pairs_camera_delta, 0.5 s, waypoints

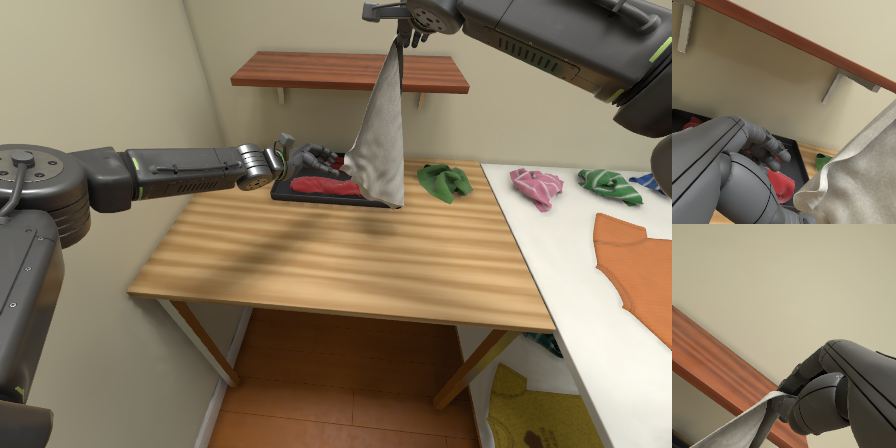R 112 -311 492, -2 20 98, 9 -98 20, 0, tips 15 45 100, 15 52 107, 4 40 102, -11 41 102, -24 43 92. L -7 -138 662, 90 25 36, 9 70 -71, 50, tips 13 -8 105, 18 -71 105, 3 -71 105, -11 -71 102, -23 -73 92. Base. Head 6 45. Camera 1452, 0 -71 -70

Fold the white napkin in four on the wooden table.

R: position x=+0 y=+0 z=+0 thumb thumb_x=+1 thumb_y=+15 thumb_z=-9 index index_x=+1 index_y=-22 index_z=-9 middle middle_x=+0 middle_y=+0 middle_z=+0 ring ring_x=+0 ring_y=+0 ring_z=+0 little little_x=+0 little_y=+0 little_z=+0 | L: position x=+41 y=+6 z=+4 rotation rx=-0.2 ry=+0.7 rz=+3.7 grip=+1 thumb thumb_x=+0 thumb_y=+0 thumb_z=+0 index index_x=+0 index_y=+0 index_z=+0 middle middle_x=+0 middle_y=+0 middle_z=+0 ring ring_x=+0 ring_y=+0 ring_z=+0 little little_x=+0 little_y=+0 little_z=+0 | base forward=+0 left=+0 turn_left=+0.0 | head pan=+0.0 tilt=+0.2
